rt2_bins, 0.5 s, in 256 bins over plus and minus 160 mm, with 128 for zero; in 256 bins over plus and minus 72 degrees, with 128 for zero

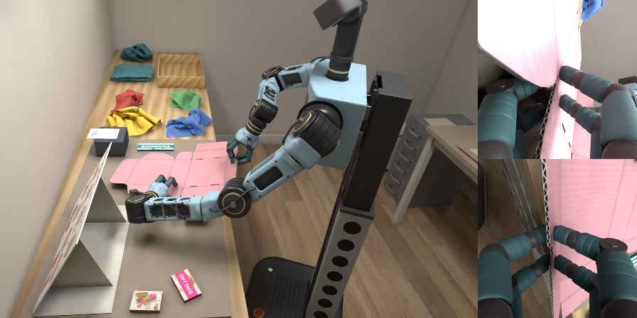R 345 -13 914, 39 23 -89, 89 17 43, 0, tips 19 -11 127, 19 2 124, -19 2 124, -19 -11 127. L 524 143 852, -2 -95 -31, 6 -31 95, 0, tips 18 8 127, 19 -5 127, -19 -5 127, -19 8 128. Base. Camera 80 1047 1669, 18 -80 -57, -96 -28 8

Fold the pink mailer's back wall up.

0 128 142 114 125 120 128 255 128 128 128 128 128 128 128 128 128 128 128 128 127 139 132 135 86 123 255 128 128 128 128 128 128 128 128 128 128 128 128 128 128 128
